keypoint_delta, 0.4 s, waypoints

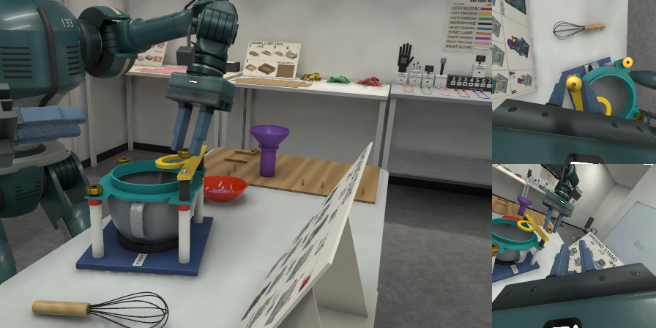R -216 132 579, 79 1 61, 44 -71 -55, 20. L -92 207 761, -20 93 -32, -84 0 54, 28. Base. Camera 439, 1 29 96, 100 -4 0

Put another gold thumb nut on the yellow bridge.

L499507501522500486476501516
